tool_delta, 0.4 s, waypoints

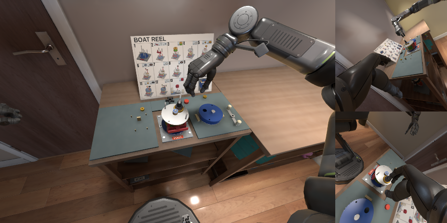R 121 285 352, 0 100 -1, -93 0 -37, 28, tips 15 25 125, 24 68 125, 6 68 125, -10 40 66, -21 39 59. L -406 276 147, 39 87 31, -68 50 -53, 96, tips 15 12 123, 21 -106 124, 4 -106 125, -13 -107 122, -28 -104 102. Base. Head -13 40. Camera 462, 3 75 66, 100 -4 0

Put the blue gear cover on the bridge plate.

R508451538501500436501t500500500i500500500m500500500l501500499 L500500500 B500500500 E499500
